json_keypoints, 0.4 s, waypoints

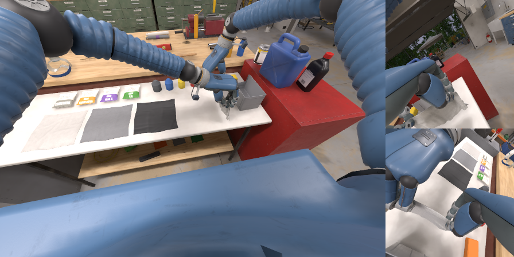R 787 -318 954, 0 -34 -94, 0 94 -34, 0, tips 27 68 196, 38 90 199, 7 86 197, -22 86 193. L 587 -320 955, 0 -35 -94, 0 94 -35, 0, tips 27 -68 195, 36 -91 199, 7 -85 197, -22 -85 194. Camera 95 -18 1473, 57 -11 -81, -19 -98 0
{"right": {"points": [786.3, -277.2, 1066.9, 786.6, -327.4, 957.5, 786.7, -308.6, 950.7], "thumb": [26.8, 68.4, 195.5], "index": [37.5, 89.7, 199.2], "middle": [6.8, 85.9, 197.3], "ring": [-21.5, 85.6, 193.5]}, "left": {"points": [586.6, -278.4, 1067.2, 586.7, -310.8, 951.2, 586.7, -329.6, 958.1], "thumb": [27.3, -68.1, 195.3], "index": [36.5, -90.9, 199.4], "middle": [7.0, -85.2, 197.3], "ring": [-21.9, -85.1, 193.6]}}

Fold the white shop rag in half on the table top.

{"right": {"points": [786.4, -277.2, 1066.8, 786.7, -327.4, 957.4, 786.8, -308.6, 950.6], "thumb": [28.9, 84.4, 189.5], "index": [35.9, 77.5, 194.7], "middle": [7.0, 83.6, 196.3], "ring": [-21.5, 85.5, 193.5]}, "left": {"points": [586.7, -278.2, 1067.1, 586.8, -310.5, 951.2, 586.7, -329.3, 958.1], "thumb": [28.7, -83.9, 189.2], "index": [36.0, -76.4, 194.2], "middle": [7.2, -84.2, 197.0], "ring": [-21.9, -85.6, 193.6]}}
